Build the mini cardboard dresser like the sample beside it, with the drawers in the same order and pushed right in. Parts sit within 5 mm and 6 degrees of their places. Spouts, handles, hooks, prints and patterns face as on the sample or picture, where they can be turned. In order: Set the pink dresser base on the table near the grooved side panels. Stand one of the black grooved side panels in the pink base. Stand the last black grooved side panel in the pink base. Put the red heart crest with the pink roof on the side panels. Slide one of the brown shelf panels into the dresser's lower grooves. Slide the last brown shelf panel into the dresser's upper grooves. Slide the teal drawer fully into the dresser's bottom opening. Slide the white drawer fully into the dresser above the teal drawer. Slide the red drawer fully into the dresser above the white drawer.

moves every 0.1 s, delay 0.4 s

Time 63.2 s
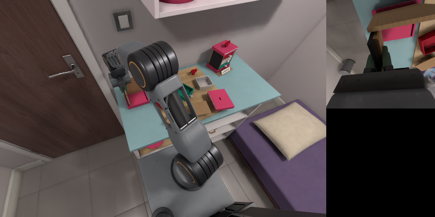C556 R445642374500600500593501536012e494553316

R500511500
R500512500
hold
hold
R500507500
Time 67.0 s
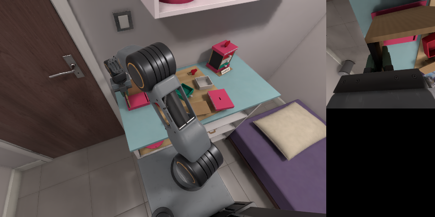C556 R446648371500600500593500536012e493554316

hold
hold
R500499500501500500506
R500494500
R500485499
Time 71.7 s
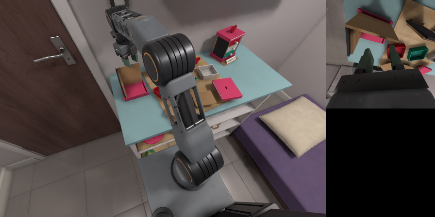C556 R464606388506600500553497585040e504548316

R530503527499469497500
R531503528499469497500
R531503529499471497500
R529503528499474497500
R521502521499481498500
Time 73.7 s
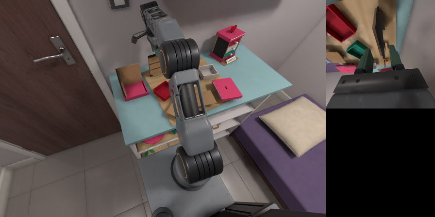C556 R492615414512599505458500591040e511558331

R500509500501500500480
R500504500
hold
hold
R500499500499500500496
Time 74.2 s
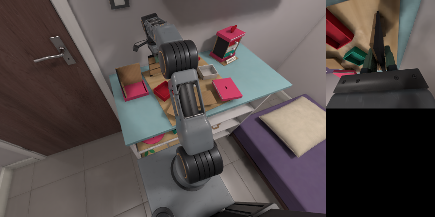C556 R491623414512599505458500591013e510560332

R500492499500501500500
R500482497500503500500
R500475487500509500500
R499473476500518500500
R497475465500527500500
R494479460500531500500
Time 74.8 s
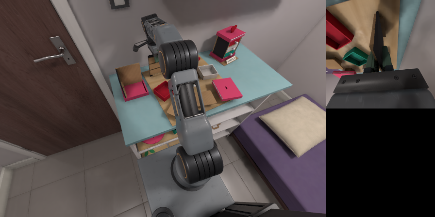C556 R491621414512599505458500591012e510559331

R492486459499532500500
R491491460499532500500
R489496462499532500500
R487499465500532500500
R486503470500532500500
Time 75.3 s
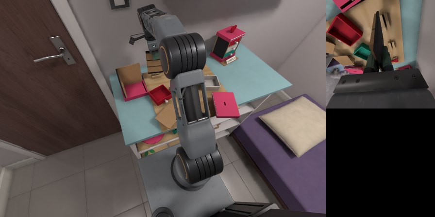C556 R490609399513599501497500600012e512547318

R485507474500533501500
R484511479499533501500
R484513484499533500500
R484515491500532500500
R485515497500529500500
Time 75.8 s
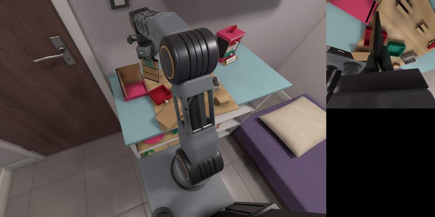C556 R484608380511599493553500585012e512541308

R489512500500521500500
R494507502500512500500
R498506502501505501500
hold
hold
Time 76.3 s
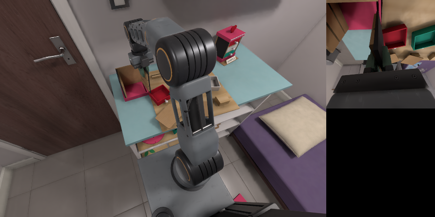C556 R476615374506599487590500543012e510542309

hold
R500506507
R499507512503500499500
R497509519
R497509521505499499500
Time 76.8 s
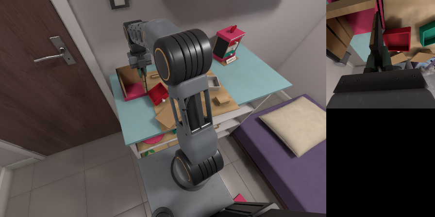C556 R474615374504599485593502536012e510542310

R497506514
R500506506
R500509502
R500513501
R500516501
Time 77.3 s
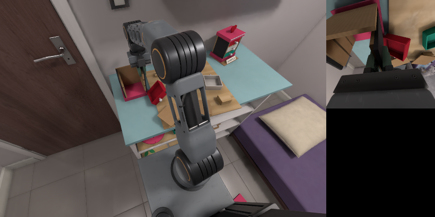C556 R473618381505599488593500536012e507546315

R500517501
R500518501
hold
hold
R500512501
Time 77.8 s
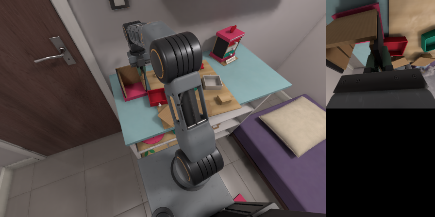C556 R472619382505599487593500536012e507547317

R501506500
R501501499
R502497497
R503496494
R503496492
R502499494
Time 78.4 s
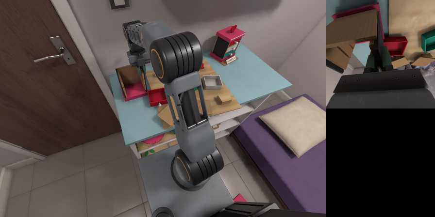C556 R473619382505599488593500536012e507546315

hold
hold
hold
R498500503499500500500
R496500507
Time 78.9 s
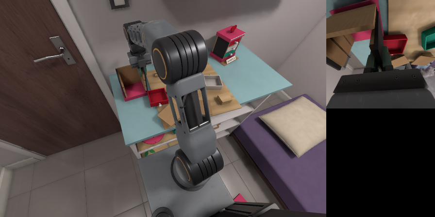C556 R474618379505599489593500536012e508544312

R495502507499500500500
R497503505499500500500
R499507502
R500511500
R500510500
R500507501
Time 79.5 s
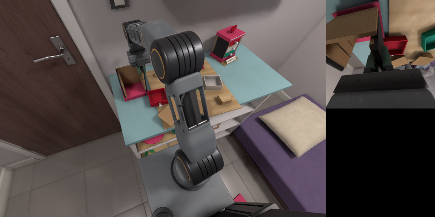C556 R472618382505599487593500536012e507547315

R500505501
hold
hold
R500503500
hold
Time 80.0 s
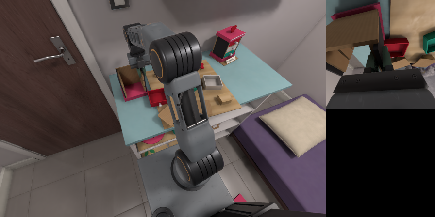C556 R472622382505599487593500536012e507547316

R500506500
R500508500
R500510501
R500510501
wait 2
R500503500
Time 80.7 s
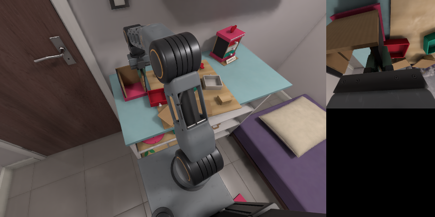C556 R472623382505599487593500536012e506548317

R500501500500500500522
R500500500
hold
hold
hold
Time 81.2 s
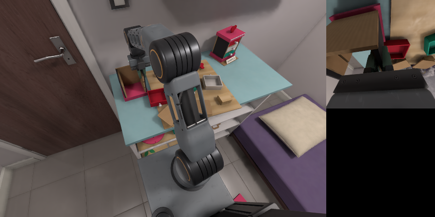C556 R472624382505599487593500536012e506548316

hold
R500499500500500500528
R500494500
R501485501
R507472506502500500500
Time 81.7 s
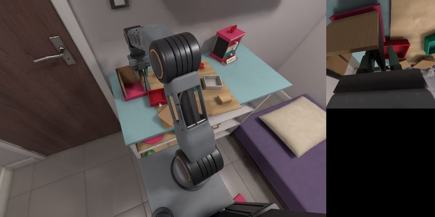C556 R472624382505599487593500536034e506548316

R516463512504500501500
R528471518505500502500
R538486524506500503500
R544500527507499503500
R545507527507499502500
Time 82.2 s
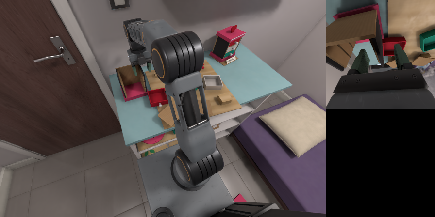C556 R477611385503600491593500536062e509545314

R545512526506500502500
R544515526506500502500
R544517525506500502500
R544517525505500501500
R544517525505500501500
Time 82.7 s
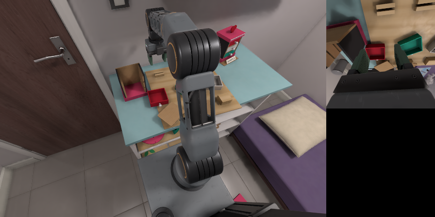C556 R497612398499600501593501537062e518545317

R544518525505500501500
R543517524505499501500
R544517524504499501500
R544517524504500502500
R544517524504500502500
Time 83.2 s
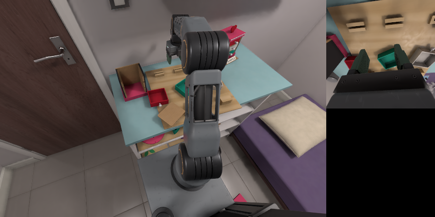C556 R520621411496599510593500537062e526550324

R545516524504500501500
R544515524504500501500
R542514522504500501500
R538512520504500501500
R527508514
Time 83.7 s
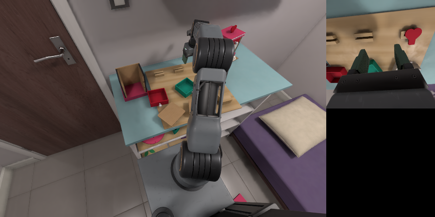C556 R543630424493598517593500538062e536560334

R515505508
R505501503501500500500
hold
hold
hold
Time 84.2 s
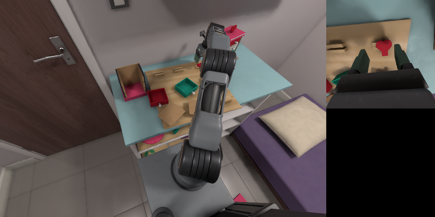C556 R560635433491597522593500538062e545572341

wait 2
R500503501
R500507502500501500500
R499514505500502500500
R498518507500503500500
R499516506500503500500
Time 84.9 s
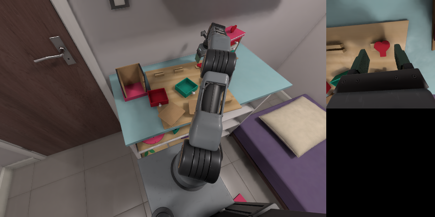C556 R560636433491597523593500538062e545573341

R500511504
R500508502
R499508502
R499507501
R500505501500500500481
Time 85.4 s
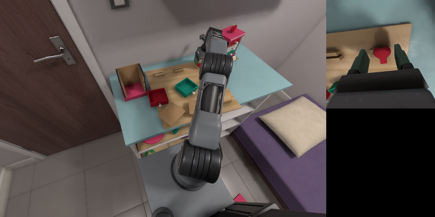C556 R560643435492597523594500534062e545578343

R500503501
hold
hold
hold
hold
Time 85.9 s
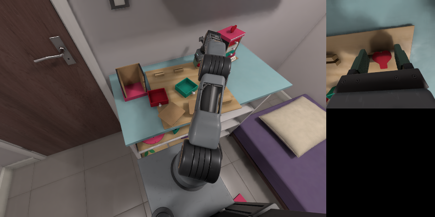C556 R560646436492597523594500534062e545580344

hold
hold
R500500500500500500495
R500495500
R498489499500498500500
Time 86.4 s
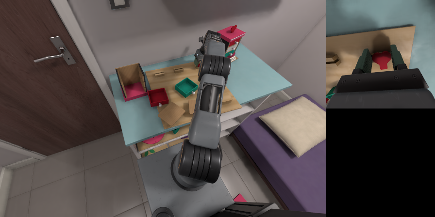C556 R560646436492597523594500534046e545580344

R490485498500491499500
R480487496500483500500
R470491492500475500500
R465495489500470500500
R463497487500467500500
R464499486499466500500
R466500486499466500500
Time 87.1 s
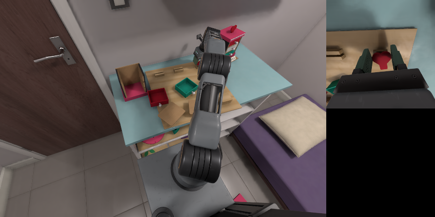C556 R554641435488597521587500549046e542575343

R468500486499466500500
R470501486500466500500
R473502486500466500500
R476503488500467500500
R480503490499467500500
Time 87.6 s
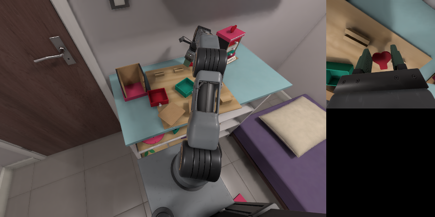C556 R535640428479597510543500590046e536570341

R485503492499468500500
R489503495500472500500
R494502497500481501500
R497501499500489500500
R500501500500495500500
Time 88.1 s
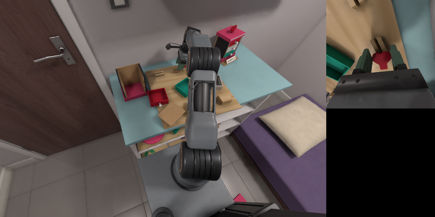C556 R522641421477597494477500597046e531571342

hold
R500500500
hold
R500500500
R500502500
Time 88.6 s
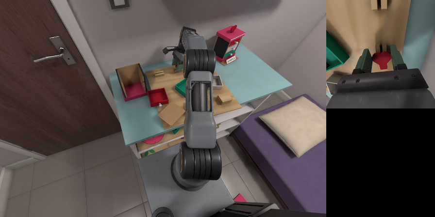C556 R520642420478597490458500591046e530573343

R500505500500501501500
R500507499500502501500
R500506499500502500518
R500503500501501500500
hold
R500500500
